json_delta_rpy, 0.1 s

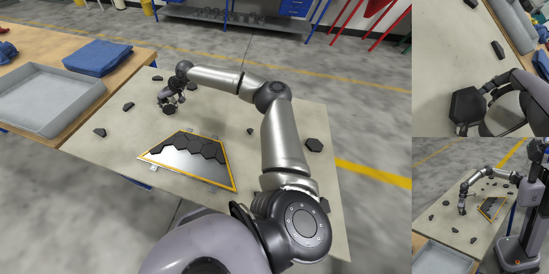R 586 -26 16, 0 0 -100, 48 88 0, 33, tips 13 7 104, 12 69 105, 5 36 57, -8 34 51. Base. Head -21 58. Camera 116 -26 471, 50 -19 -85, -36 -93 0

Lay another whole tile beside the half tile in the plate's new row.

{"arm": {"position": {"x": -5.7, "y": 1.1, "z": 9.4}, "rotation": {"roll": -0.3, "pitch": -0.1, "yaw": 1.3}, "grip": 0.23, "middle": {"middle_x": 0.0, "middle_y": 0.0, "middle_z": -1.1}, "ring": {"ring_x": 0.0, "ring_y": 0.0, "ring_z": -0.9}}}
